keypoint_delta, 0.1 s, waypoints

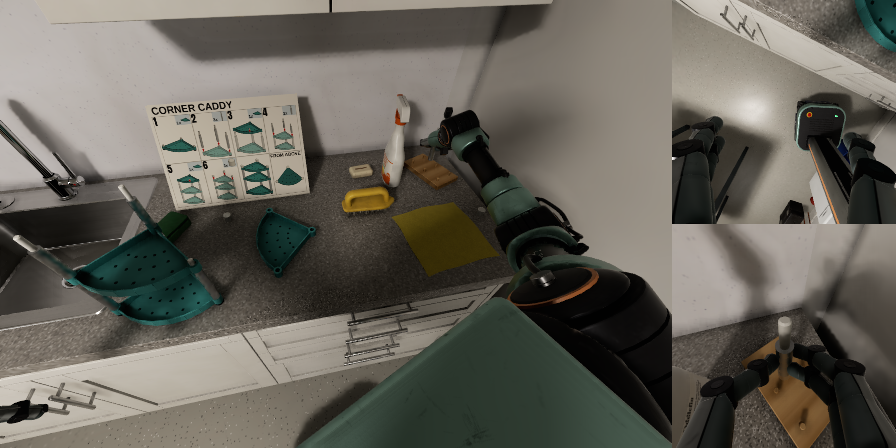R 326 479 780, 11 65 75, 99 -5 -10, 9, tips 0 -13 144, 12 15 146, -12 11 146. L -471 434 12, 0 100 0, 85 0 53, 126, tips 0 75 145, 12 -74 147, -12 -74 147. Base. Head -32 48. Camera 594, 0 74 67, 100 0 0

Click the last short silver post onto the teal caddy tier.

R487485462520522476503521477t500525486i500477489m500481491 L499501500500499500500499500 B499501500 E500500
